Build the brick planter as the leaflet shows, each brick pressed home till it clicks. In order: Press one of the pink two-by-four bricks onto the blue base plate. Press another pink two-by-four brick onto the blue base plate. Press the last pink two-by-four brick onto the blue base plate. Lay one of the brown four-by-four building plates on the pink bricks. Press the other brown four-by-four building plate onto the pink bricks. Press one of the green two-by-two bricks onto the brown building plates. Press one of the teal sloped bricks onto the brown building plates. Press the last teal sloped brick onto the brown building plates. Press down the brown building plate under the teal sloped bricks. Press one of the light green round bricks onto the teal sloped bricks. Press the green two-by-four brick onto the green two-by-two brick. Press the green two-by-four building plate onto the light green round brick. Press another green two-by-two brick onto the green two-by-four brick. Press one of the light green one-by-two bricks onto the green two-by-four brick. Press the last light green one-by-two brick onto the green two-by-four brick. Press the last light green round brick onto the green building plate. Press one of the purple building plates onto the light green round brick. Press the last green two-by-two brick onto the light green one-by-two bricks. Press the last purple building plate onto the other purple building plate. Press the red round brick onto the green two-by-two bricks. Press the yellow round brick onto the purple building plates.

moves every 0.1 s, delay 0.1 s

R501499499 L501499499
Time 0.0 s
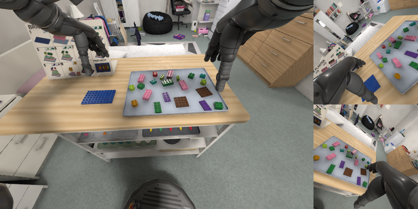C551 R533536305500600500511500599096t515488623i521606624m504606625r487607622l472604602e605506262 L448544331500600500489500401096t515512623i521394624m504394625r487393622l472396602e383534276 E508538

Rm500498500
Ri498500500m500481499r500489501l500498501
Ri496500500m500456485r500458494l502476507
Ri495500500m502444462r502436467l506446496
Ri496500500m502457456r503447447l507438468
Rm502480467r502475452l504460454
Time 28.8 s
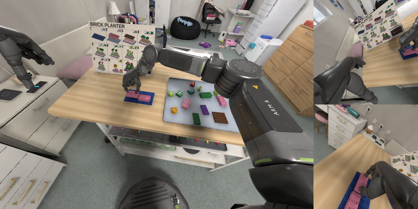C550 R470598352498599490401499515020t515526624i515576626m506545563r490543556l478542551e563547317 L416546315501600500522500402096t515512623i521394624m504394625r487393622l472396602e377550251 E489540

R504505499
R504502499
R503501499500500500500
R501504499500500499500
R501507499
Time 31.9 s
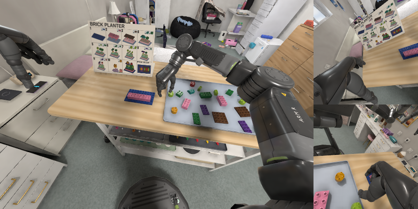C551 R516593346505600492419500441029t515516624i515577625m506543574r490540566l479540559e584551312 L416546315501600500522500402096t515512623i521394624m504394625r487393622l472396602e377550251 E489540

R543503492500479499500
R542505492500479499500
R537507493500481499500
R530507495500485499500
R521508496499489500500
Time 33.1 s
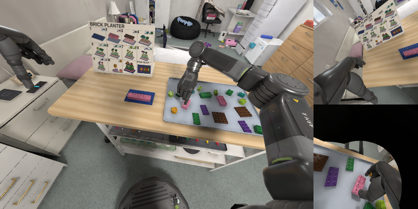C551 R542598342509599495455499411029t515516624i515577625m506543574r490540566l479540559e592553309 L416546315501600500522500402096t515512623i521394624m504394625r487393622l472396602e377550251 E489540

R501499500
hold
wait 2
R500503498501499499500e500497500
R501506497
R501506497
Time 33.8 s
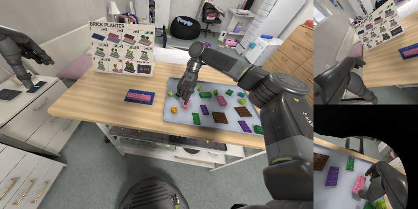C551 R543599342510599496455500411029t515516624i515577625m506543574r490540566l479540559e592552309 L416546315501600500522500402096t515512623i521394624m504394625r487393622l472396602e377550251 E489540

R501506498
R501506499
R501505499
R500502499
R500500499
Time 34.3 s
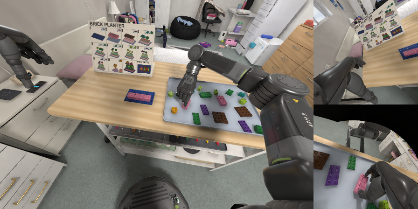C551 R543602342510599495455500411029t515516624i515577625m506543574r490540566l479540559e593553309 L416546315501600500522500402096t515512623i521394624m504394625r487393622l472396602e377550251 E489540

hold
Rt500505500i500495500
hold
Rt500505500i500495500
Rt500505500i501500500
hold
Rt500505500
Rt500505500i500499500
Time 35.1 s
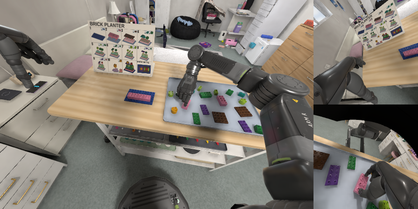C551 R543602342510599496455500411026t515519625i515576626m506543574r490540566l479540559e593553309 L416546315501600500522500402096t515512623i521394624m504394625r487393622l472396602e377550251 E489540

Rt500505500i500499500
Rt500506500
Rt500506500i500499500
Rt500507500
Rt500507499
Rt500508499i500499500
Rt500508499
hold
Rt500507499i500499499
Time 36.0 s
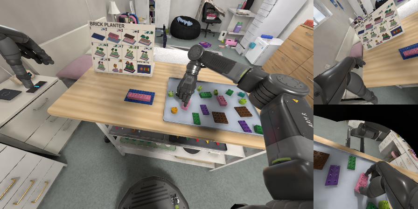C551 R543602342510599496455501411020t515526625i515579626m506543574r490540566l479540559e593553309 L416546315501600500522500402096t515512623i521394624m504394625r487393622l472396602e377550251 E489540

Rt500507499
Ri500499500
Rt500506499i500500501
hold
Rt500506499
Rt500501499i500498499
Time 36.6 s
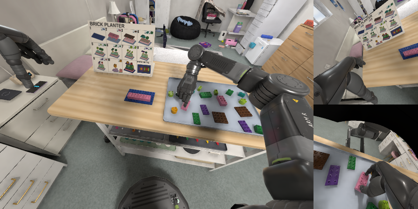C551 R543602342510599496455500411017t515530625i515581626m506543574r490540566l479540559e593553309 L416546315501600500522500402096t515512623i521394624m504394625r487393622l472396602e377550251 E489540

R500501499t501506498i501493499m500500499r500500499
Rt501511497i501488499m500500497r500500497l500500498
Rt501514496i501485498
Ri501486498m500500497r500500497l501500497
Rm500500497r500500497
Rm500500497r500500497l501501498
Rm500500497r500500497l500500498
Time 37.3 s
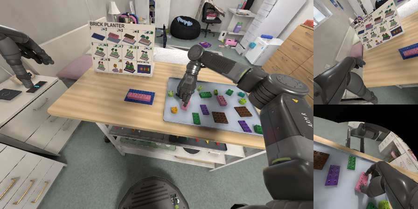C551 R543602342510599495455500411017t515530624i515580625m506544570r490540562l479540556e593553309 L416546315501600500522500402096t515512623i521394624m504394625r487393622l472396602e377550251 E489540

hold
Rm500500497r500500497l500500498
hold
R500500499
R500498499m500501497r499501498l500501498
R500496499
R500492500t500512497i501488499
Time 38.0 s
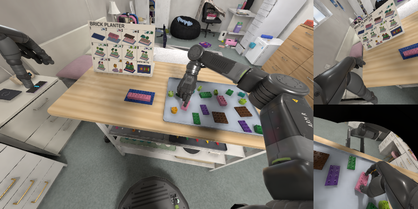C551 R543602342510599495455500411017t515530624i515580625m507544565r490540558l479540553e593553309 L416546315501600500522500402096t515512623i521394624m504394625r487393622l472396602e377550251 E489540

R499488500501503500500t500508498i501493499r500502499l500501499
R495484501501506500500t500506498i501494499m500500501r500502500l500500501
R486482504500511500500m500500502r500501501
R476481507500515501500
R468483509500517500500i500494500m500500502r500500501
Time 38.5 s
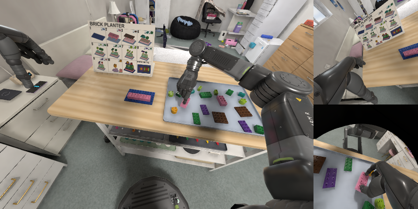C551 R540596343510599495448501414017t515530624i515580625m507545564r490542557l478541552e592551309 L416546315501600500522500402096t515512623i521394624m504394625r487393622l472396602e377550251 E489540

R463486510500519500500e482493508
R460489511500519500500e480493508
R461492511500520500500t501507499i501493500r500500501l501500501e481495507
R460493511500520501500t501508498i501491499l501500500e481497507
R461495511501520501500t501509498i501490499m500500499r500500499
